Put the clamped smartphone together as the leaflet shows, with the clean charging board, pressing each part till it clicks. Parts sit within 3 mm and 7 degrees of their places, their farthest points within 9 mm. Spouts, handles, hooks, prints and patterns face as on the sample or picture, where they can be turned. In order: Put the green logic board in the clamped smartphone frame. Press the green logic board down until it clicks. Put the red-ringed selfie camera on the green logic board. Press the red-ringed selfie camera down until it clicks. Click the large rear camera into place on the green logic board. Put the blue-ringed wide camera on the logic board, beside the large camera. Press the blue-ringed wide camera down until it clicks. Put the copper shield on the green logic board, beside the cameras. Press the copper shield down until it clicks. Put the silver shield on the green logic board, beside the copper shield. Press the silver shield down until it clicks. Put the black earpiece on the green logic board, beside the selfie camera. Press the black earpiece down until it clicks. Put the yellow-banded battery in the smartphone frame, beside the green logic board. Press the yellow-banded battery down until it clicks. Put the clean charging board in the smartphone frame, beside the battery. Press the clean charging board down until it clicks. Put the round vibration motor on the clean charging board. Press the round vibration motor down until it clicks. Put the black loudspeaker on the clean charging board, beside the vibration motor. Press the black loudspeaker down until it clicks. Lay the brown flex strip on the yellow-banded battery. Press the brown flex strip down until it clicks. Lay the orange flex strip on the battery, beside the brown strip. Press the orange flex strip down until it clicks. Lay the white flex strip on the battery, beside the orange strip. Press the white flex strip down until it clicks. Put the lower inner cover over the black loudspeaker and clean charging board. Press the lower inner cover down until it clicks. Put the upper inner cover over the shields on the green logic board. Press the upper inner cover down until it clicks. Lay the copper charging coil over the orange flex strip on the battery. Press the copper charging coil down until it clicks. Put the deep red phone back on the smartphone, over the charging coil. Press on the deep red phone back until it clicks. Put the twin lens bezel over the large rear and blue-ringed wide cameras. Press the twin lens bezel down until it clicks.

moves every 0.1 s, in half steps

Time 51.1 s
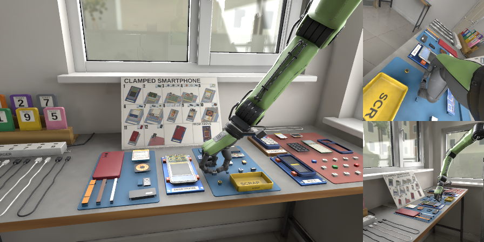C519 R530594400500600500401500484003t518533606i519559608m506543570r490540562e593486406

Rm500500497r500500497
R500496500
R500488500498498496500i501495498m500500497r500501497
R493480502499498494500
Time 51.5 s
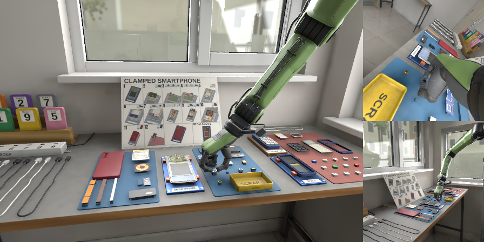C519 R530593401502600499402502483003t518533606i518559608m506543566r490541558e592484407

R479476512m500500497r500501498
R460472520498500499500
R443464530
R433460537502500501500m500501499r500501499
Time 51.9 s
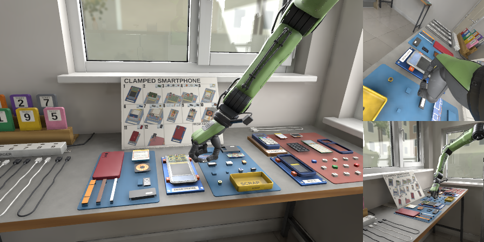C519 R520586406503600499402503483003t518533606i518559608m506544563r490542557e583478412

R430458538
R430458538500502503500
R430456538502502504500
R434456536502502504500
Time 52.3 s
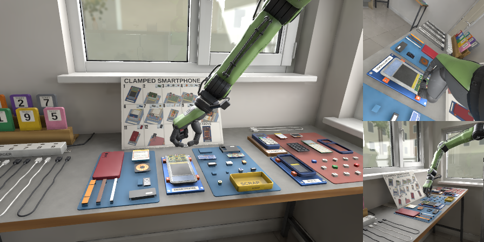C519 R507578413501600500401501483004t518533606i518559608m506544563r490542556e571470415

R439458532
R450462528
R463470520
R476480512
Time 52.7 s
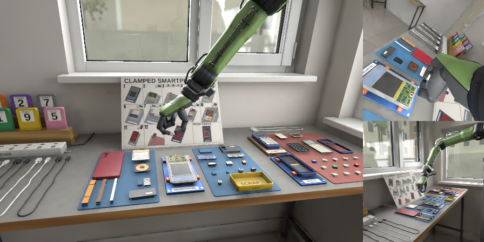C519 R495569419500600500401500484004t518533606i518559608m506544563r490542556e562464417

R488490506
hold
hold
hold
R501506498e503508500
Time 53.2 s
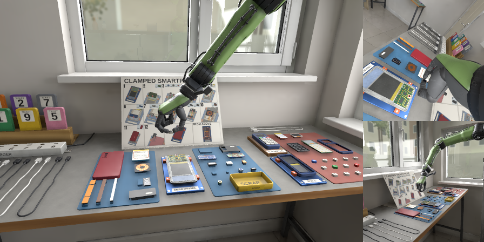C519 R494569420500600500401500484004t518533606i518559608m506544563r490542556e560463417

R501520498e502522501
R500536500e503536500
R499550502e506550499
R499558502e513556500
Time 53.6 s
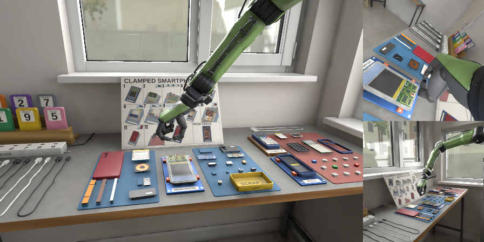C519 R494577420500600500401500484004t518533606i518559608m506544563r490542556e561470417

R497554500e508552499
R496550499e503548500
R496550499e500546500
R497548500e500542500
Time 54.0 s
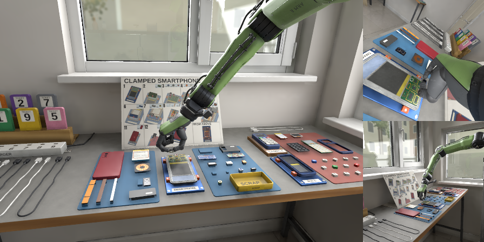C519 R494587419499600501401499484004t518533606i518559608m506544563r490542556e562481417

R497538500e489534502
R496520502e490518500
Rm500501500r500501500
hold
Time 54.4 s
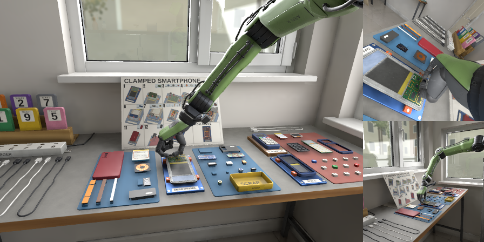C519 R494591420500600500401500484004t518533606i518559608m506545563r490543556e560486417

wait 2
Ri501496498
Rt500502499i500498499
Rt500499500i500501500
Rt500498500i500502500
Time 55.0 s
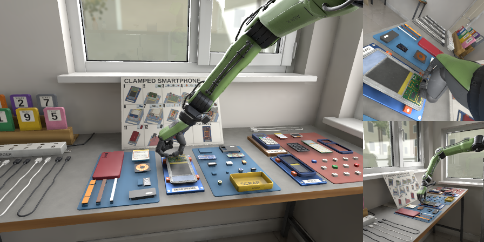C519 R494591420500600500401500484004t518533606i518559608m506545563r490543556e561485417

Rt500496501i500503500
Rt500496500i500503500
R501500498
hold
